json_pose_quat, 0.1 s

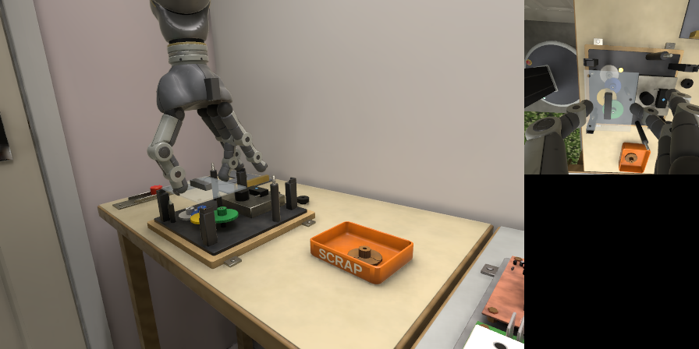R 490 -8 905, 0 0 -100, 98 -22 0, 63, tips 0 -44 176, 30 98 175, 0 42 178, -30 105 172. Camera 138 -383 1028, 79 56 -25, 57 -82 -7
{"arm": {"position": [0.490, -0.008, 0.905], "rotation": [0.000, -0.780, -0.626, -0.001], "gripper": 0.063, "thumb": [0.000, -0.044, 0.176], "index": [0.030, 0.098, 0.175], "middle": [0.000, 0.042, 0.178], "ring": [-0.030, 0.105, 0.172]}}

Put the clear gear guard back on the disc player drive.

{"arm": {"position": [0.491, -0.007, 0.904], "gripper": 0.049, "thumb": [0.000, -0.036, 0.175], "index": [0.030, 0.099, 0.175], "middle": [0.000, 0.029, 0.176], "ring": [-0.030, 0.108, 0.170]}}
